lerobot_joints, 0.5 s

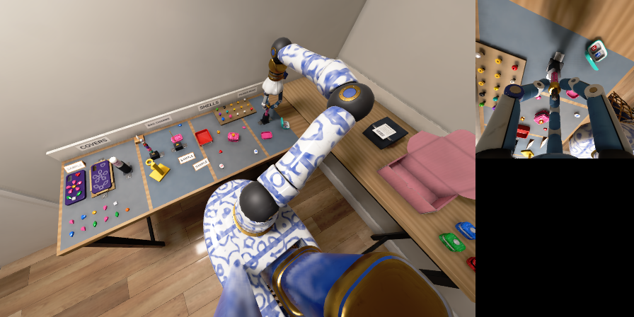R joints 88 58 79 87 -57 82 -171, 426 -349 962, 1 1 -100, -97 25 0, 19, tips 0 -18 147, 16 8 146, -14 8 146. Torso joints 504. Base. Camera -4 115 1511, 41 -27 -87, -55 -84 0
{"j1.pos": 88.1, "j2.pos": 58.1, "j3.pos": 79.4, "j4.pos": 87.5, "j5.pos": -56.7, "j6.pos": 82.0, "j7.pos": -171.3, "grip.pos": 13, "thumb_x.pos": 0.0, "thumb_y.pos": -17.8, "thumb_z.pos": 147.2, "index_x.pos": 15.7, "index_y.pos": 8.4, "index_z.pos": 146.3, "middle_x.pos": -14.2, "middle_y.pos": 8.1, "middle_z.pos": 146.4, "t1.pos": 504.1, "forward.pos": 0.0, "left.pos": 0.0, "turn_left.pos": 0.0}

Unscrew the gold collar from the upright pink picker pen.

{"j1.pos": 85.6, "j2.pos": 51.2, "j3.pos": 70.3, "j4.pos": 87.3, "j5.pos": -48.7, "j6.pos": 76.5, "j7.pos": -123.6, "grip.pos": 18, "thumb_x.pos": 0.0, "thumb_y.pos": -21.3, "thumb_z.pos": 146.3, "index_x.pos": 18.9, "index_y.pos": 10.5, "index_z.pos": 146.2, "middle_x.pos": -17.8, "middle_y.pos": 10.5, "middle_z.pos": 145.4, "t1.pos": 503.2, "forward.pos": 0.1, "left.pos": 0.1, "turn_left.pos": 0.0}
